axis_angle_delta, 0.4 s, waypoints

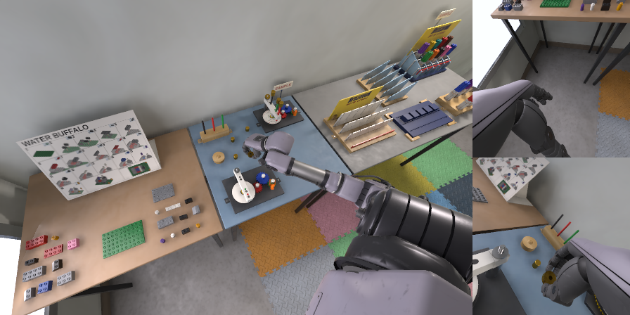R 419 -450 107, 5 -1 -100, 99 -14 5, 20, tips 15 30 124, 22 65 125, 5 65 124, -12 42 56, -28 39 51. L 77 287 52, -41 -34 -84, -86 -17 49, 96, tips 15 12 123, 26 -105 124, 5 -106 125, -16 -106 122, -40 -102 103. Base. Head -53 60. Camera 200 -53 855, 30 -40 -87, -80 -60 0

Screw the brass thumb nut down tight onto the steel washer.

right position: 0.4 8.7 3.4; rotation: 0.82 0.31 0.48 0.3; gripper: 0.5; thumb: 0.1 1.4 -0.4; index: -0.1 -0.9 -0.2; middle: 0.0 -0.7 -0.2; ring: 0.0 0.1 0.0; little: 0.0 0.0 0.0
left position: 0.0 0.0 0.0
base: 0.0 0.0 0.0
